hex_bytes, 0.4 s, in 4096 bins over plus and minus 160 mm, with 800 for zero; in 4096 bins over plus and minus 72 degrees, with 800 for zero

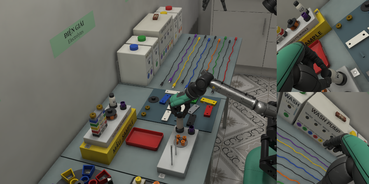R 389 590 1680, 0 100 0, -94 0 35, 96, tips 15 -12 123, 21 106 124, 4 106 125, -13 107 122, -28 104 102. L 108 804 1001, 0 100 0, 93 0 -37, 8, tips 15 -30 124, 15 -61 125, 7 -45 63, -10 -42 56, -22 -42 51. Base. Camera 929, -5 56 83, 100 8 0

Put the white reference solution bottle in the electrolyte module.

8008008008008008000008008008008008008008008008008008008008008008007FF80583C810810800FFF800800800800800800800800800800800800800800800800800800
